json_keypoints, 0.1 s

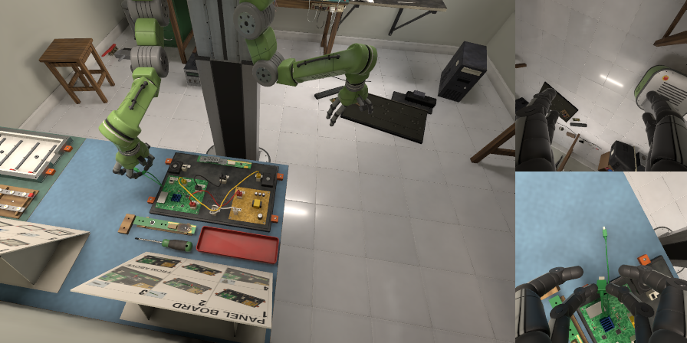R 463 -195 121, -13 -27 -96, -90 44 0, 44, tips 18 -30 130, 18 30 131, -18 14 145, -18 -13 145. L 127 524 175, -17 20 -96, 34 -90 -25, 126, tips 18 74 147, 18 -74 147, -18 -74 147, -18 74 147. Base. Camera 870 282 825, -55 -8 -83, -16 99 1
{"right": {"points": [478.6, -163.5, 235.8, 491.6, -209.6, 121.2, 434.0, -181.1, 121.2], "thumb": [18.4, -30.0, 130.4], "index": [18.4, 30.2, 130.8], "middle": [-18.4, 13.7, 144.6], "ring": [-18.4, -12.7, 144.7]}, "left": {"points": [147.6, 500.0, 290.7, 152.0, 458.0, 156.8, 101.6, 590.2, 193.4], "thumb": [18.4, 74.0, 146.6], "index": [18.4, -74.1, 146.5], "middle": [-18.4, -74.1, 146.5], "ring": [-18.4, 74.1, 146.5]}, "base": [0.0, 0.0, 0.000]}

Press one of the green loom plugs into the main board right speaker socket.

{"right": {"points": [473.1, -159.4, 236.7, 485.4, -201.1, 120.4, 430.5, -168.4, 120.4], "index": [18.4, 29.6, 130.2], "middle": [-18.4, -3.8, 136.3], "ring": [-18.4, 5.0, 136.2]}, "left": {"points": [147.5, 500.3, 290.6, 152.0, 458.3, 156.6, 101.6, 590.5, 193.2]}, "base": [0.1, 0.2, 0.000]}
